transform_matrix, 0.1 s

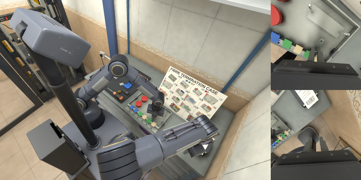R 242 -400 251, 0 0 -100, -50 -86 0, 26. L 380 -140 43, 0 0 -100, 48 -88 0, 8. Base. Camera -74 -364 902, 48 44 -76, 69 -72 2
right matrix: 0.865 -0.502 0.002 0.242 -0.502 -0.865 0.000 -0.400 0.002 -0.001 -1.000 0.251; gripper: 0.026
left matrix: 0.880 0.475 -0.005 0.380 0.475 -0.880 0.002 -0.140 -0.003 -0.004 -1.000 0.043; gripper: 0.008
base: 0.000 0.000 0.000

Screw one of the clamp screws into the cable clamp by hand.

right matrix: 0.865 -0.502 0.001 0.241 -0.502 -0.865 -0.002 -0.400 0.002 0.001 -1.000 0.250
left matrix: 1.000 0.024 -0.004 0.380 0.024 -1.000 0.005 -0.140 -0.004 -0.005 -1.000 0.044; gripper: 0.000
base: 0.000 0.000 0.001
